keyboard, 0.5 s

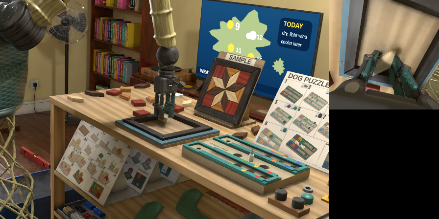R 33 529 1757, 0 100 -1, -77 0 -63, 37. Base. Camera 1486, 2 28 96, 100 -7 0

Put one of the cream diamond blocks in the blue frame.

> d1 f16 w1 x10
